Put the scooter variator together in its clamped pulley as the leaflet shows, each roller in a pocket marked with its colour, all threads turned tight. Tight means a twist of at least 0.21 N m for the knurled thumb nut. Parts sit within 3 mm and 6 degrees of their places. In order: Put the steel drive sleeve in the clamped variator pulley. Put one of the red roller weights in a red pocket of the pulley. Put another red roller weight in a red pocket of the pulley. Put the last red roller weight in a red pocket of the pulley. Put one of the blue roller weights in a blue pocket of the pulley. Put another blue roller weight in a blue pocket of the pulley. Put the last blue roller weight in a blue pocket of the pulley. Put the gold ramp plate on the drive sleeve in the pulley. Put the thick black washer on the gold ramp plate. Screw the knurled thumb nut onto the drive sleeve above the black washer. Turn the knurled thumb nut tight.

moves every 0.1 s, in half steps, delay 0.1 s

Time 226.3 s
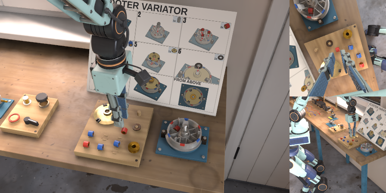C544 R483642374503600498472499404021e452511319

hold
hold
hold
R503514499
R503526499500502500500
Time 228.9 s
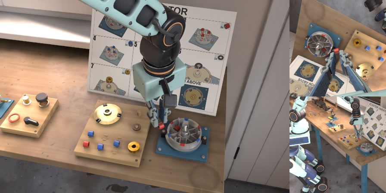C544 R513634366502599513406506466012e458512312

R572516483513570506500
R549524492512562508500
R526528498510554507500
R509524501507538504500
R501510503503518502500
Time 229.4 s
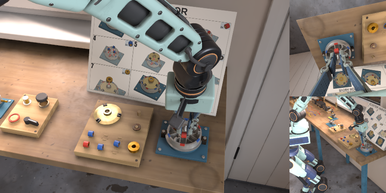C544 R524640364504598521401500517012e464516312

hold
hold
hold
R501514503
R500528507
R500532507
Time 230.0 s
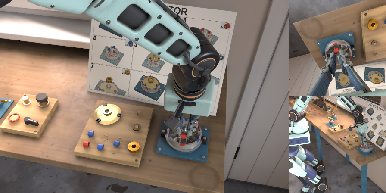C544 R524641364504598521402500521012e465517313

R501524506
R501512503
hold
hold
R500500500500500500510
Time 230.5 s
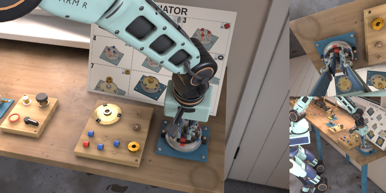C544 R524647365504598521402500521012e467520314

R500500500500500500504
hold
hold
hold
hold
R493472493500500500504
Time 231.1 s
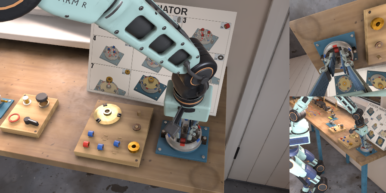C544 R524646365504598521402500521017e467520314

R480446487497500501500
R445450485494500501500
R408472490492500502500
R387492493492500502500
R380500493491500503500
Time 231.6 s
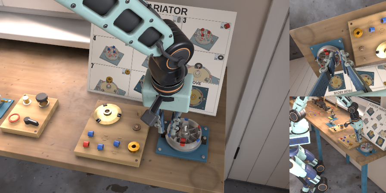C544 R510637362504598517402500521018e456511312

R379506494489500505500
R381506495488500504500
R377506493488498504500
R383506492488498504500
R392508493489500505500
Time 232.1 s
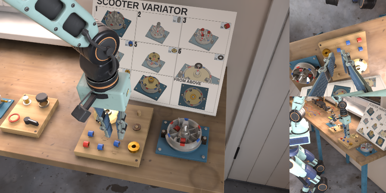C544 R477639360502600507402501521021e438504312

R408514497491500503500
R439524498492500504500
R468528501492500504500
R488520499
hold
